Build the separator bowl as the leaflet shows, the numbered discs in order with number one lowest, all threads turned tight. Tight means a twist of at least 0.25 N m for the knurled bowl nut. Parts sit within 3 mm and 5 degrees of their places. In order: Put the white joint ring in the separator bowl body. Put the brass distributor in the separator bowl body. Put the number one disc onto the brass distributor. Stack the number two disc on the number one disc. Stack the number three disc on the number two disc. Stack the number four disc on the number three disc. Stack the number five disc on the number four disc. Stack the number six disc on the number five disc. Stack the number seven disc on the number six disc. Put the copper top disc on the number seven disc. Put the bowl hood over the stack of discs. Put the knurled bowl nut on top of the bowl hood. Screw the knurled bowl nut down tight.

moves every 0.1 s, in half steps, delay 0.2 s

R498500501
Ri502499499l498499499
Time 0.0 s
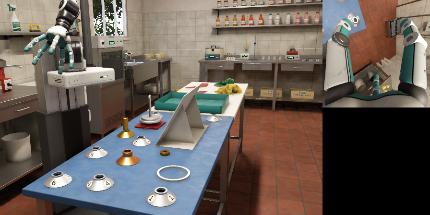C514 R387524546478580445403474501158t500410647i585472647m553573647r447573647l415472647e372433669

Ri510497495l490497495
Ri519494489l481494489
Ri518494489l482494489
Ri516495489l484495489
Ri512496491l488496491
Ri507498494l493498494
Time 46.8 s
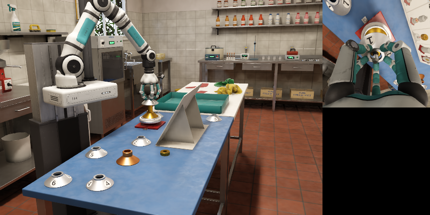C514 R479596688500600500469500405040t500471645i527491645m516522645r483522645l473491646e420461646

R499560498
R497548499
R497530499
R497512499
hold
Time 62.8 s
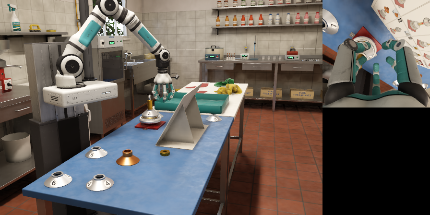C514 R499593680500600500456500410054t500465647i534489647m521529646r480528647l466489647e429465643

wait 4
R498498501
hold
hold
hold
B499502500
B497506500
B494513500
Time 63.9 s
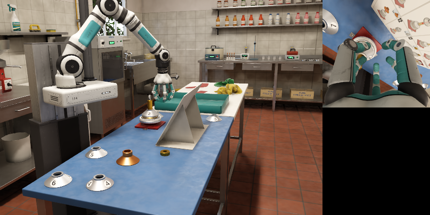C514 R499593681500600500456500410054t500465647i534489647m521529646r480528647l466489647e429465644

B491521500
B488528500
B486533500
B484537500
B482540500
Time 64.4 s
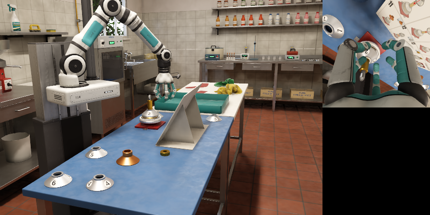C514 R502593689500600500456500410054t500465647i534489647m521529646r480528647l466489647e432465652

B481542500
B481542500
B482542500
B483541500
B484538500
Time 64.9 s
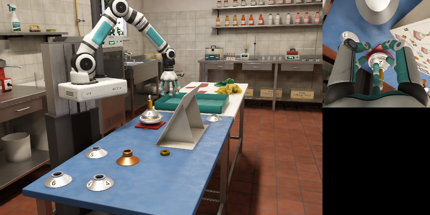C514 R510593714500600500456500410054t500465647i534489647m521529646r480528647l466489647e441465679

B485534500
B487529500
B489523500
B493516500
B496509500
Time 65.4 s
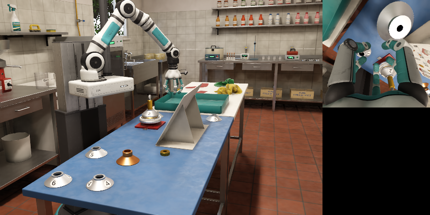C514 R517593733500600500456500410054t500465647i534489647m521529646r480528647l466489647e447465697

hold
hold
hold
hold
hold
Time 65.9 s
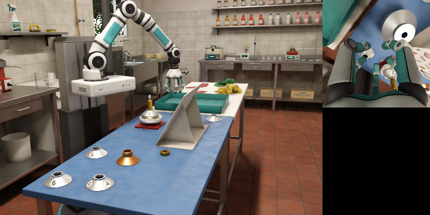C514 R517593736500600500456500410054t500465647i534489647m521529646r480528647l466489647e448465699

R522492490504504492500
R549486477509508482500
R571488467514512468500
R586494462519516457500
R601500457519516456500
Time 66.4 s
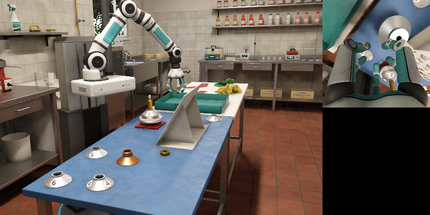C514 R525591734509599504453508412054t500465647i534489647m521529646r480528647l466489647e448464696

R613506453514516461500
R617518453507516478500
R616528456502514493500
R606544457502512489500
R592556460504512482500
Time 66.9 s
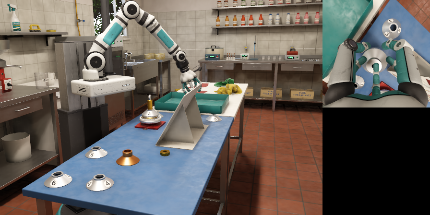C514 R555594723538592512447533422054t500465647i534489647m521529646r480528647l466489647e460471692

R573556466502510487500
R557546476501506496500
R535528486
R516512492500502500500
R505500496
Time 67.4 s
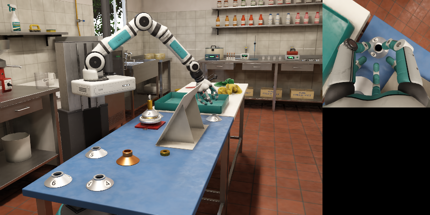C514 R577607715546588511443538427054t500465647i534489647m521529646r480528647l466489647e473486691

hold
hold
R504514501498500507500
R511530501496500518500
R511536501494500532500
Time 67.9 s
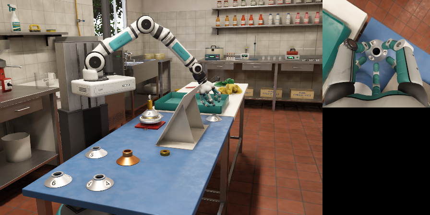C514 R579608714546588510443538428054t500465647i534489647m521529646r480528647l466489647e474487691

R509534501492500539500
R504530501492500539500
R503528501492500537500
R500530500494500532500
R500538500495500523500
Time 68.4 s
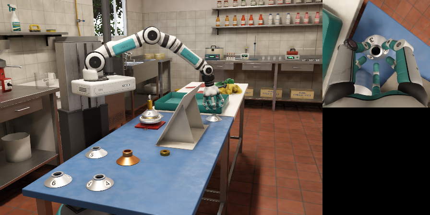C514 R581618714516599504434513426054t500465647i534489647m521529646r480528647l466489647e484510693

R498538501496500514500
R496532501
R496520499
R497508499
R497500499
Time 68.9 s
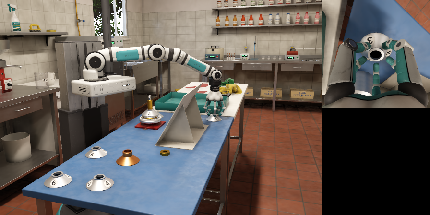C514 R581627714500600500433500426054t500465647i534489647m521529646r480528647l466489647e488527694

hold
R496496499500500500500
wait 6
Rt500504500i496501500m499498500r502497500l503501500
Rt500506500i493502500m497495500r504494500l507502500
Rt500506500m495492500r503496500l510503500
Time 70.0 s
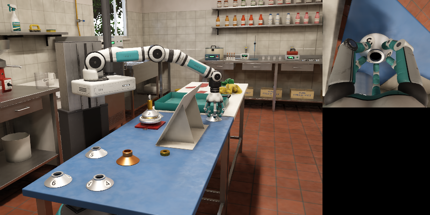C514 R581629714500600500433500426053t500466647i533489647m521529646r480528647l467489647e488528694

Rt500506500i495502500m494492501r500499500l500501500
Rt500500499i499500499m497496500r499501499
Rt500503498i495502498m498497498r503496498l506502497
Rt500505497i494502497m497496496r505493497l509503497
hold
R496488499
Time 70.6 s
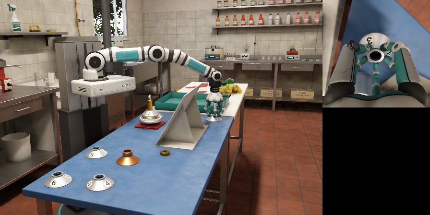C514 R581628714500600500433500426044t500470647i527491646m517523647r482525646l470491647e488527694

R496464499501500497500t500504499m498497499
R496440499503500490500
R491430499504500482500
R487430500504500475500
R485430501505500473500
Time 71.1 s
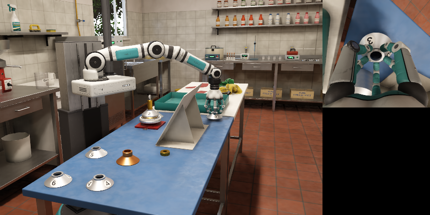C514 R581622714503600501433503426039t500472646i527492646m516522645r484523646l473492646e487519693

R477430502507500470500
R468430500507498466500
R465430502507498464500
R449432501507498466500
R430434501507498466500
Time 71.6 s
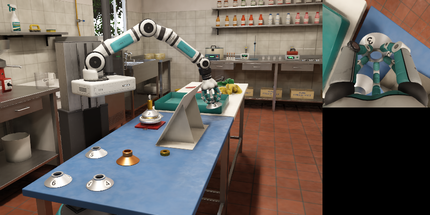C514 R577604714530595507437525426039t500472646i527492646m516522646r484523646l473492646e475488691

R414434502507496470500
R396438500505496484500
R386444495502496495500
R380448489
R377454481499498503500
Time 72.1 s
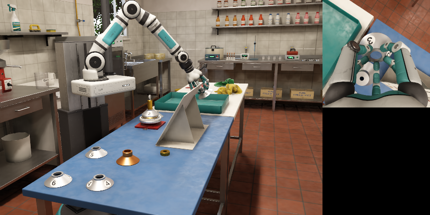C514 R556584714555583514450546427039t500472646i527492646m516522646r484523646l473492646e446461686

R378458470
R379462461498502507500
R383468454495504523500
R387476448490506539500
R388490446487508555500
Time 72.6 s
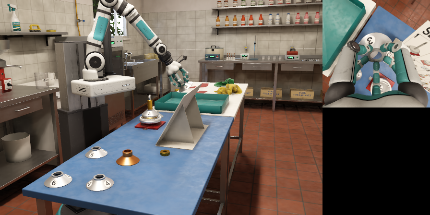C514 R523573707552584513449544426039t500472646i527492646m516522646r484523646l473492646e416449679

R387502444487508561500
R389510449489508559500
R394516456491506548500
R406520467495504529500
R426518475498504513500
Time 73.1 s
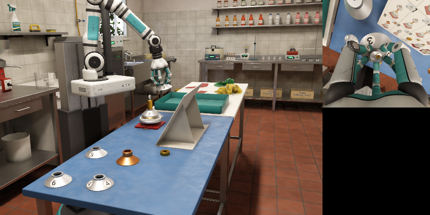C514 R495572694513599503432511427039t500472646i527492646m516522646r484523646l473492646e408448676

R452512485
R477506493
R490502497
hold
hold
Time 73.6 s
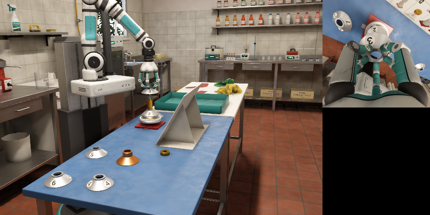C514 R479576688501600501430501429039t500472646i527492646m516522646r484523646l473492646e402448675

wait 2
Rt500504498i495502498m497496498r503496499l506501498
R499500498
hold
R499498498
hold
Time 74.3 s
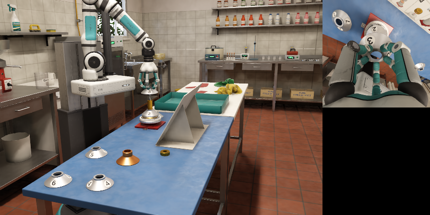C514 R478577688500600500430500429039t500472646i527492646m516522646r484523646l473492646e402448675

R499498498
R499502498
R499518498
R497536497
R497548497
R497554499
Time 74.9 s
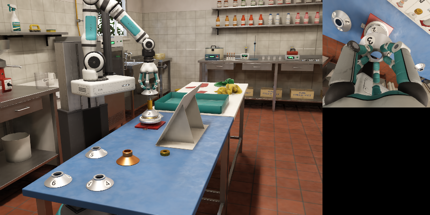C514 R479579688500600500430500429039t500472646i527492646m516522646r484523646l473492646e406448676

R499554498
R499552498
R497550499l505501499
R497550499
R497552499
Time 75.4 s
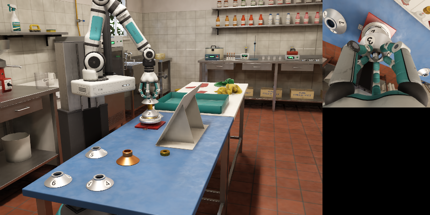C514 R479593688500600500430500429039t500472646i527492646m516522646r484523646l473491646e418449677

R497552499
R497540499
R497526499
R497512499
hold
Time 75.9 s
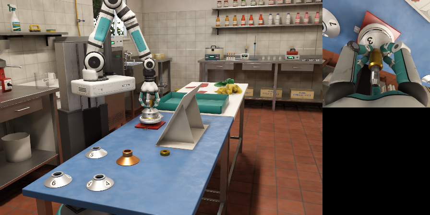C514 R479607688500600500430500429039t500472646i527492646m516522645r484523646l473491647e434454680

hold
Rt500502499i496501499m499497499r502496498l503501499
Rt500501500i499500500m500499500r501499500l501500500
Rt500499500i501500500m500501500r500501500l499500500
Rm500501500r499501500
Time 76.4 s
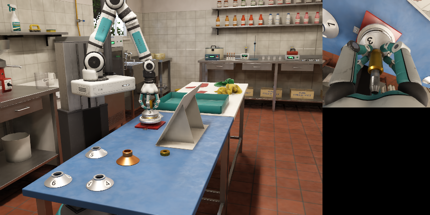C514 R478608688500600501430500429039t500472646i527492646m516522646r484523646l473491647e434454680

Rt500499500i501500500m501501500r499501500l499500500
Rt500499500i501500500m501501500r499501500l499500500
Rt500497500i504499500m502503500r498503500l496499500
Rt500495500i505498500m503504500r496504500l494498500
Rt500495500
Rm502503501l497499500
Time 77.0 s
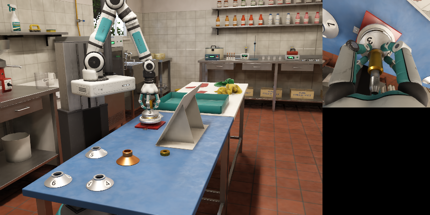C514 R479608688500600500430500429045t500469646i530491646m518525646r482526646l470491647e434454680

hold
Ri501499500
Rm501501500
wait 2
R499474498
R499446498
R497424499
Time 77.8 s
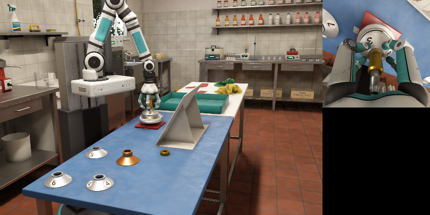C514 R478608688500600500430500429054t500465646i534489646m521529646r479528647l466489647e432453680

R496414499
R497414497498502501500
R497420486498506501500
R496436457501516502500
R494452426501526502500
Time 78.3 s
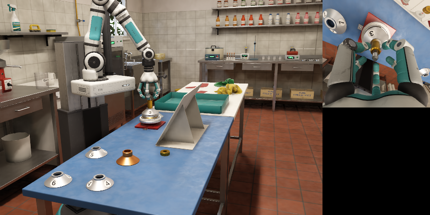C514 R478587687500600500429500430054t500465646i534489646m521529646r479528647l466489647e409448676

R493472399500538500500
R491488382500546500500
R490502372499548498500
R489508370497546497500
R487514371493546492500
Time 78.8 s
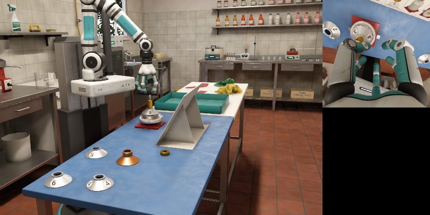C514 R477578663500600501411501455054t500465646i534489646m521529646r479528647l466489647e402448675

R488518373490544484500
R486522374487540481500
R486524374485538482500
R489526375483536481500
R489528375480532477500
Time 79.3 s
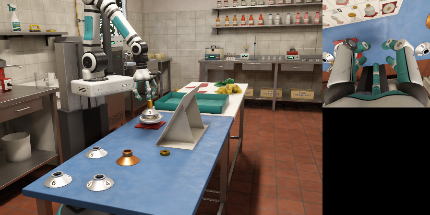C514 R475582633510599495401509490054t500465646i534489646m521529646r479528647l466489647e406448672

R487530376475530477500
R485530383473526478500
R488526403476520479500
R491520425478514480500
R490518436477512483500
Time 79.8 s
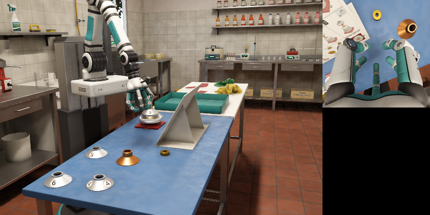C514 R473589599525593473406529515054t500465646i534489646m521529646r479528647l466489647e415450661

R487518432478512484500
R486526410478514486500
R489532388481516488500
R489536377487518492500
R487536377492516496500
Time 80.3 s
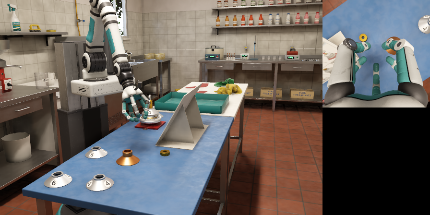C514 R471595575534580451415548520054t500465646i534489646m521529646r479528647l466489647e423456643

R488536379495514498500
R489536381495514498500
R490536385495514498500
R493536393493512498500
R492532410492508496500
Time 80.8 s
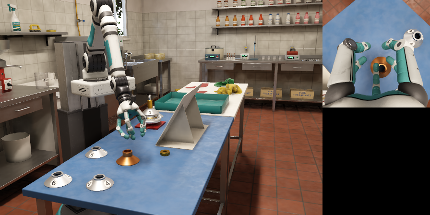C514 R469605542529576442420553529054t500465646i534489646m521529646r479528647l466489647e428470622

R493524430492506496500
R496514459
R498506482
R498500494
R499500498
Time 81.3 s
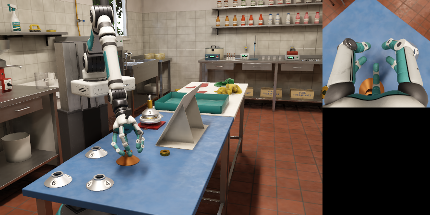C514 R467611523527573437423556531054t500465646i534489646m521529646r479528647l466489647e429479612

hold
hold
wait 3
R499496503
R499496504
hold
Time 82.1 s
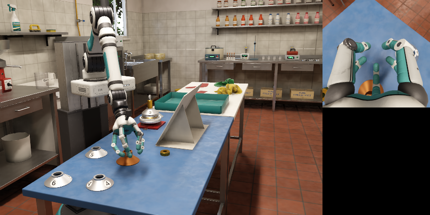C514 R467612522527572437423556531054t500465646i534489646m521529646r479528647l466489647e429480612

hold
R498498501
B498496500
B493488500
B486476500
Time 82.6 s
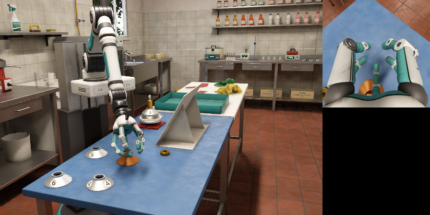C514 R467611522527572437423556531054t500465646i534489646m521529646r479528647l466489647e429480612

B480466500
B476459500
B475457500
B476458500
B479463500
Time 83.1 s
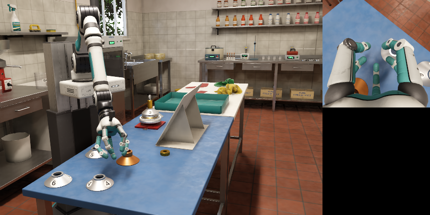C514 R446611516527572437423556531054t500465646i534489646m521529646r479528647l466489647e408480606

B483471500
R501498504498502501500 B489481500
hold
R503498503
hold
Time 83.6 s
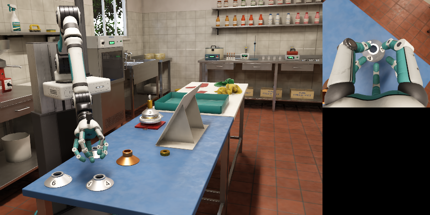C514 R431611511527572436423556531054t500465646i534489646m521529646r479528647l466489647e394480601

hold
hold
hold
hold
hold
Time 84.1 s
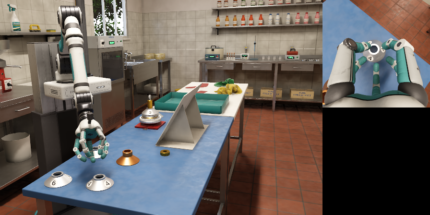C514 R432612511527572436423556531054t500465646i534489646m521529646r479528647l466489647e394480601

R507502491510498503500
R514506480519498506500
R517510475527498512500
R514510478534498514500
R511510483537500515500
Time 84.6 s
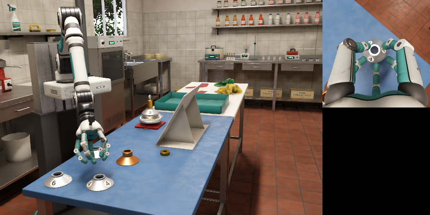C514 R435613508524581446420548536054t500465646i534489646m521529646r479528647l466489647e395482599

R510510486537500515500
R509514489537500517500
R509516489537500517500
R507520489539498516500
R506524492537498517500
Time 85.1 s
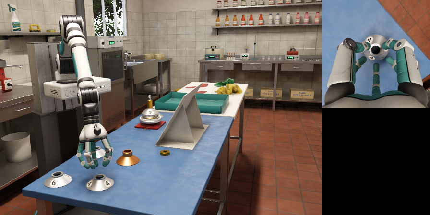C514 R437617505511596474415523548054t500465646i534489646m521529646r479528647l466489647e398491594

R504530494530500513500
R503534497520500508500
R500532500
R500526500
R500514500
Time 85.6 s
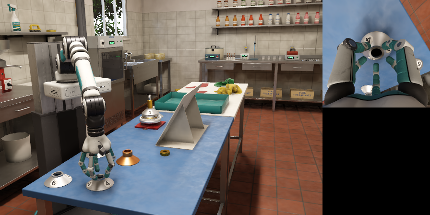C514 R438627503500600500413500550054t500465646i534489646m521529646r479528647l466489647e402515585

hold
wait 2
Rt500503500i497501500m498498500r502497500l505501499
Rt500506500i494502500m496495500r504494500l508502499
Rt500509500i491503500m494492500r506492500
Rt500504500i495501500m497496500r501500500
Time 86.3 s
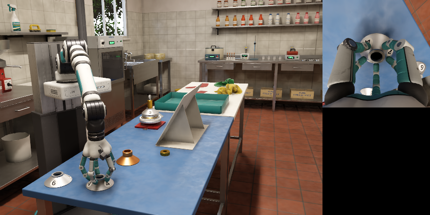C514 R439629503500600500413500550052t500466646i533489646m520528646r480527647l468490647e402517585

Rt500499500i499500499m499499499r501498499l501500500
Rt500503498i495502497m497496497r504495497l505501498
R499490504i494502497m497495497r504494497
R499470504l505502498
R502458512497500499500
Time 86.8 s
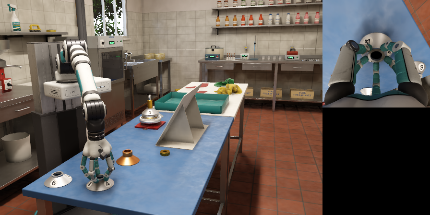C514 R439628503500600500413500550041t500471646i528491646m517523646r483523646l473491646e402517585

R503460528492498496500m498497499
R507466546485496494500
R511468556480494490500
R510470560475494490500
R510470564472494486500r503497499
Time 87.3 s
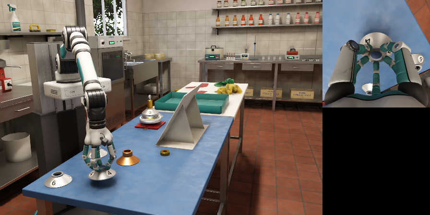C514 R441619511505599490412509547040t500471646i527491646m517523646r484522646l474491646e401497592

R512468572469492483500
R512466576464492483500
R515464586461490480500l503501499
R516460596460488476500
R517458604464486476500
